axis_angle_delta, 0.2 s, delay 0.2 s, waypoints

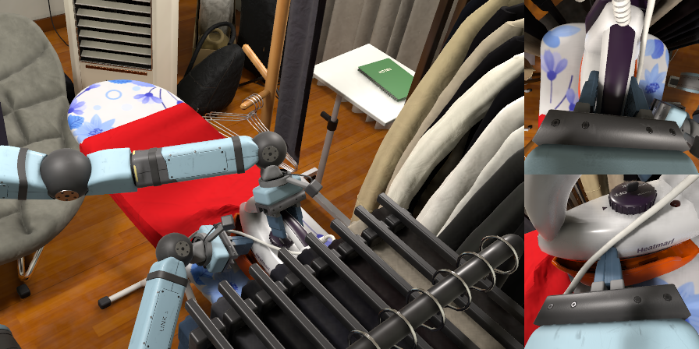R 723 -93 798, 93 -19 -30, -21 -98 -2, 0. L 780 -154 882, 0 -55 -84, -100 1 0, 37. Camera 126 -719 1814, 52 52 -68, 78 -62 11

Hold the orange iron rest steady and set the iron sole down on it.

right position: 0.0 0.0 -0.1; rotation: 0.17 0.98 -0.11 0.3; gripper: 0.0
left position: -0.1 0.1 0.9; rotation: -1.00 0.00 0.06 6.0; gripper: 0.0
